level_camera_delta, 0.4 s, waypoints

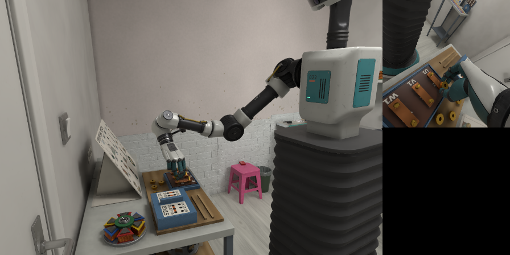R -68 420 936, 0 100 -1, 56 -1 -83, 18, tips 16 30 124, 24 61 125, 6 64 126, -10 43 56, -22 41 51. Base. Camera 493, -1 23 97, 100 3 0

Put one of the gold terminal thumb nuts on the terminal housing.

R500508500500502500484t500507498i500498499m500495498r500500500l500500500 B500500500
